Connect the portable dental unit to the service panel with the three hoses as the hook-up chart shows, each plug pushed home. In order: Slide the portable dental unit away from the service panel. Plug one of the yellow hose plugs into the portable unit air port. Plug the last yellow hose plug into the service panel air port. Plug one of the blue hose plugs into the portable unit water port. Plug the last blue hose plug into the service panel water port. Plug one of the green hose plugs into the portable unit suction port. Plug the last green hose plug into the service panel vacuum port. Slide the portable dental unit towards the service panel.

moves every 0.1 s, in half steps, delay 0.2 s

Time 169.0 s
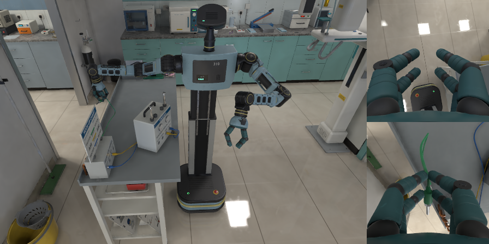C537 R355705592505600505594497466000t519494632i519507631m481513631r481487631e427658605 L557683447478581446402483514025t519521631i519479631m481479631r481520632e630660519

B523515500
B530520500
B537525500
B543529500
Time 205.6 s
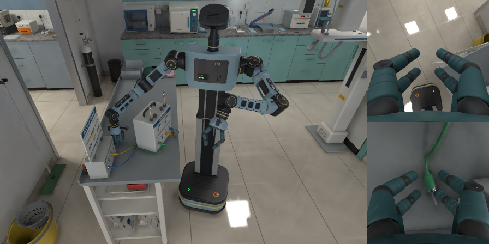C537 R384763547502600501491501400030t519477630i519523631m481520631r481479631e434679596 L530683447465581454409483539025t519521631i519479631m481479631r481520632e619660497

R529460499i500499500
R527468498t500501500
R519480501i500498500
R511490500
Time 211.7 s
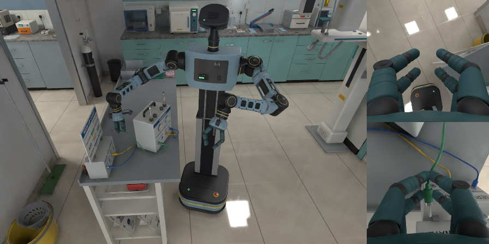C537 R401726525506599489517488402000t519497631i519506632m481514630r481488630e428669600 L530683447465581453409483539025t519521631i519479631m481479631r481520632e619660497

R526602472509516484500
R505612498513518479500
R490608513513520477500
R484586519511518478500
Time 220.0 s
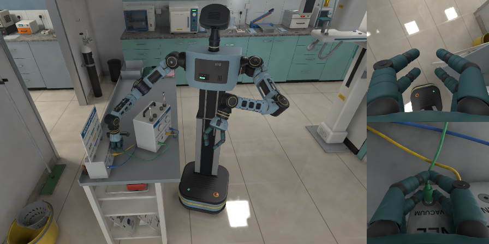C537 R392754519500600500499500400000t519498631i519506632m481513630r481488630e431676580 L531683447465581454409483539025t519521631i519479631m481479631r481520632e619660497

R497498503t500529479i500458463m500460470r500540470
Rt500520486i500467475m500468480r500531480
Rt500499497i500492493m500489495r500511495
Rt500484500i500512498m500505500r500494500
Rt500482501i500515500m500507501r500492501
Rt500483502m500507501r500491501
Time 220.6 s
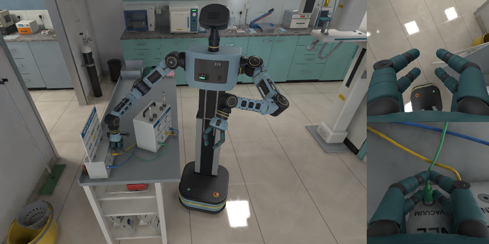C537 R392754519500600500498500400000t519495630i519507631m481514630r481487630e431676581 L530683447465581454409483539025t519521631i519479631m481479631r481520632e619660497

R501498503t500493501i500508501r500495501
Rt500499500m500502500
Ri500501500
Rm500499500r500501500
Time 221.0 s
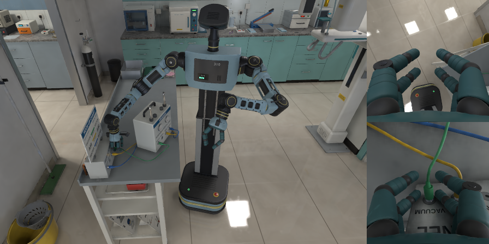C537 R391754519500600500498500400026t519478631i519520631m481521631r481479631e431676581 L530683448465581454409483539025t519521631i519479631m481479631r481520632e619660497

hold
hold
R508486501 L493496506501496503500t500505500i500495500m500495500r500506500
R514474502499500502500 L482490508504492506500t500510500i500490500m500490500r500510500
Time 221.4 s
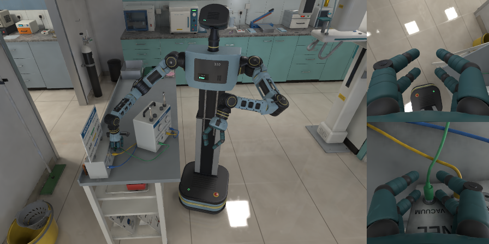C537 R391754519499600500498500400026t519479631i519521631m481521631r481480631e431676581 L530683447465581454409483539025t519521631i519479631m481479631r481520632e619660497

R523454503 L462482515509486510500
R529438503496500505500 L441474519513478516500
R533414494488500514500 L415464528519470523500
R531392487479498526500 L399458533522464526500
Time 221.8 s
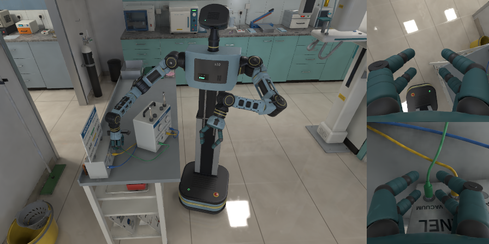C537 R393749519498600500498499400026t519479631i519521631m481520631r481480631e430676584 L526681449464581454408478533042t519530631i519471631m481471631r481529632e616660497

R526368478471496534500 L400458535522464526500
R521354474470494537500e488462562 L411462533521468523500
R515352474473494530500 L436470526516476519500
R510364476478496522500 L458478518510484513500
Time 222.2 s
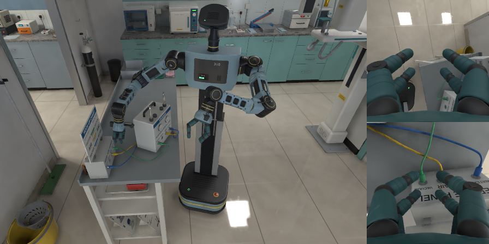C537 R397732516484598487500487401026t519479631i519521631m481520631r481480631e427670595 L510675453462582457408463512045t519531631i519469631m481469631r481530632e602660494

R505392483486498514500 L479488509506490507500
R503424488
R502458494497498503500
L501498503499500502500
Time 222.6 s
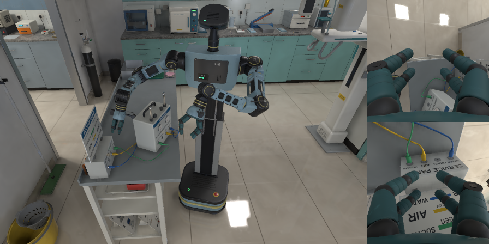C537 R398710511472593475505476403026t519479631i519521631m481520631r481480631e425665601 L502672456460582459410456500045t519531631i519469631m481469631r481530632e592659494

hold
hold
hold
hold
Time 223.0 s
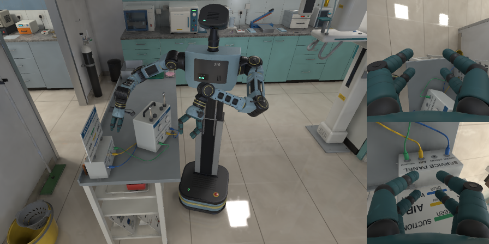C537 R398707511472593475506475403026t519479631i519521631m481520631r481480631e425665601 L502672456460582458410456500045t519531631i519469631m481469631r481530632e592659494

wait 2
B500501495
B501503487
B503505477
R504496501 B504506468
B504508459
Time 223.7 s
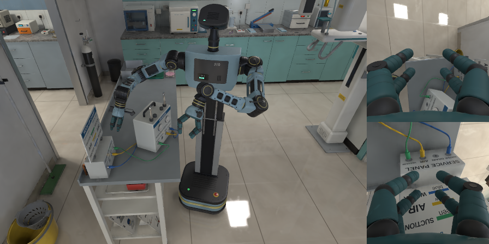C537 R397707513471593475504475403026t519479631i519521631m481520631r481480631e426665602 L500672456459582459410456502045t519531631i519469631m481469631r481530632e591659493

B505510451
B506511443
B507512436
B507514430
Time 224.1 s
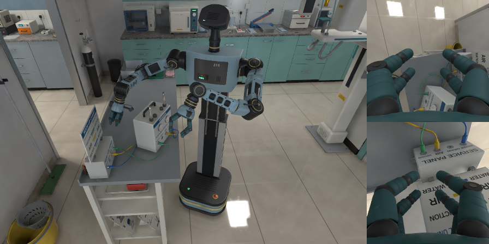C537 R392707531468593479491475404026t519479631i519521631m481520631r481480631e434665618 L486672461454582465411456514045t519531631i519469631m481469631r481530632e579659483

B508515426
B509515422
B509516419
B509516417
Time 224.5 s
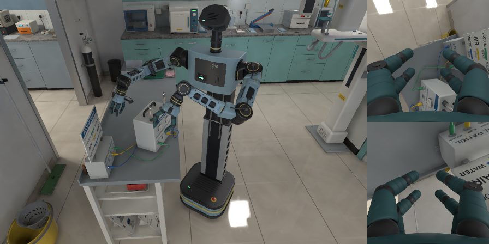C537 R388707560465593486471475408026t519479631i519521631m481520631r481480631e448665636 L465672471448582475416456532045t519531631i519469631m481469631r481530632e561659473

B509516417
B509516418
B509516420
R504498500 B509515423
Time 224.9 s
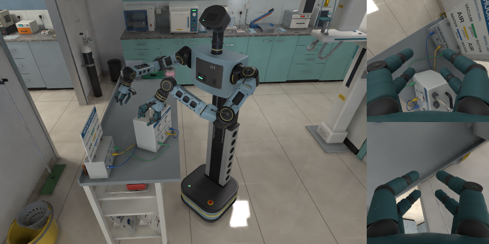C537 R391707589462593494452475416026t519479631i519521631m481520631r481480631e463665649 L447672486444582487425456549045t519531631i519469631m481469631r481530632e543659468

B508514427
B507513433
B507512439
B506511446
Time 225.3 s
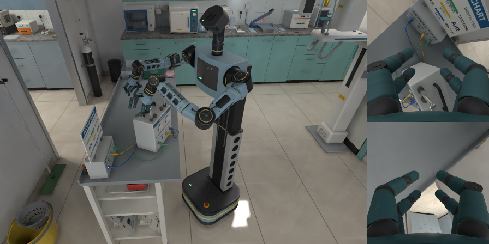C537 R401707619462593503434475429026t519479631i519521631m481520631r481480631e485665661 L432672506442582501438456565045t519531631i519469631m481469631r481530632e521659466

B505509453
B504508462
B503506471
B502504480
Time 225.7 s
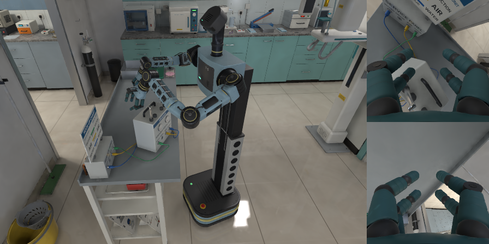C537 R412707639463593509423475441026t519479631i519521631m481520631r481480631e502665666 L424672522443582510450456575045t519531631i519469631m481469631r481530632e506659468

B501502490
hold
hold
R505498498t500501500i500499500m500498500r500501500 L504498500
